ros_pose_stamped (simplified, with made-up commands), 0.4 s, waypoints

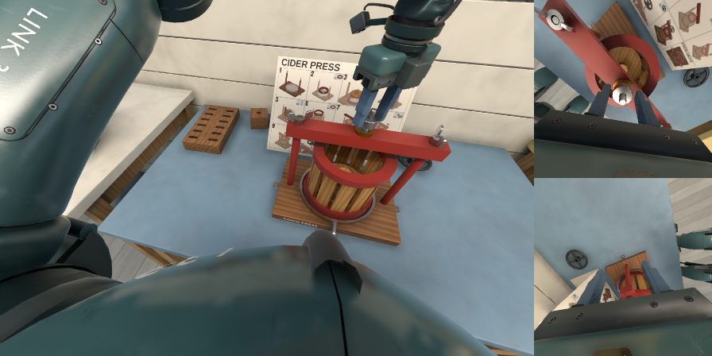R 441 -357 1036, 0 1 -100, -98 19 0, 64. L 478 -94 999, 1 0 -100, 59 -80 1, 43. Base. Head 14 51. Camera 103 19 1220, 61 16 -77, 25 -97 0
right_pose: {position: {x: 0.4406, y: -0.3573, z: 1.0365}, orientation: {x: -0.637, y: 0.771, z: 0.005, w: 0.002}}
right_gripper: {position: 0.0640}
left_pose: {position: {x: 0.4777, y: -0.0944, z: 0.9992}, orientation: {x: 0.950, y: 0.312, z: 0.006, w: 0.002}}
left_gripper: {position: 0.0427}
base: {forward: 0.0000, left: 0.0000, turn_left: 0.000}
head: {pan: 0.249, tilt: 0.885}

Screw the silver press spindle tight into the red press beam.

left_pose: {position: {x: 0.4779, y: -0.0943, z: 0.9993}, orientation: {x: 0.950, y: 0.312, z: 0.006, w: 0.002}}
left_gripper: {position: 0.0002}
base: {forward: -0.0001, left: 0.0001, turn_left: 0.000}
head: {pan: 0.247, tilt: 0.885}
